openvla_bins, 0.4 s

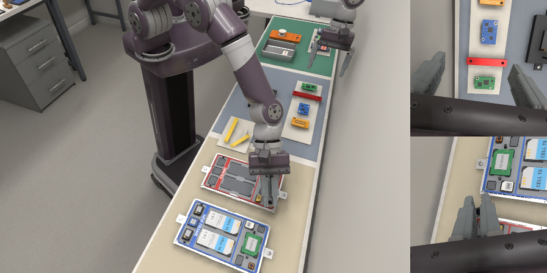R 162 161 692, 7 99 12, -99 5 13, 11. L 408 -230 934, -10 82 56, -88 -34 34, 94. Camera 1550, 0 -67 -74

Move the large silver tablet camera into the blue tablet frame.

115 160 116 138 147 174 27 128 128 128 128 128 128 255
